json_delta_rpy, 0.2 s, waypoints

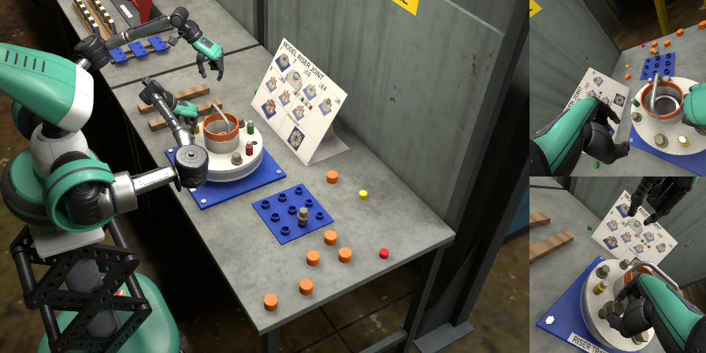R 456 130 993, 1 0 -100, 100 2 1, 11, tips 15 29 124, 15 65 125, 7 45 63, -10 42 56, -22 41 51. L 589 203 1116, -1 0 -100, -69 72 1, 22, tips 15 -21 124, 15 -73 125, 6 -43 74, -10 -40 66, -21 -39 60. Base. Camera -23 -1310 2220, 34 63 -70, 88 -48 -1

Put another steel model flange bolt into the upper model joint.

{"right": {"position": {"x": 0.3, "y": 0.1, "z": -4.4}, "grip": 0.00, "thumb": {"thumb_x": 1.3, "thumb_y": 14.5, "thumb_z": -4.1}, "index": {"index_x": 2.3, "index_y": -14.7, "index_z": -4.4}, "middle": {"middle_x": 0.0, "middle_y": 0.1, "middle_z": 0.1}, "ring": {"ring_x": -0.1, "ring_y": 0.2, "ring_z": -0.1}, "little": {"little_x": 0.6, "little_y": 0.2, "little_z": 0.6}}, "left": {"position": {"x": -0.2, "y": -0.3, "z": 0.2}, "thumb": {"thumb_x": 0.7, "thumb_y": 0.2, "thumb_z": -0.2}, "index": {"index_x": -0.2, "index_y": 0.7, "index_z": 0.2}, "middle": {"middle_x": 0.0, "middle_y": -0.3, "middle_z": -0.1}, "ring": {"ring_x": 0.0, "ring_y": 0.0, "ring_z": -0.5}, "little": {"little_x": 0.2, "little_y": 0.0, "little_z": 0.1}}}
